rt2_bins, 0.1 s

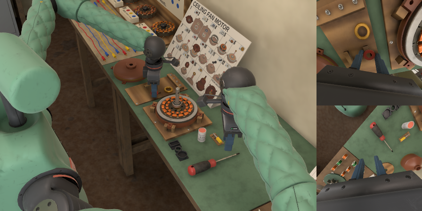R 574 -194 199, 0 0 -100, 52 86 0, 30. L 595 311 25, 0 1 -100, -51 -86 -1, 36. Camera 59 -757 963, 35 68 -65, 89 -46 -1

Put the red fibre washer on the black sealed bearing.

0 128 128 128 128 128 128 186 127 128 128 128 128 128 180
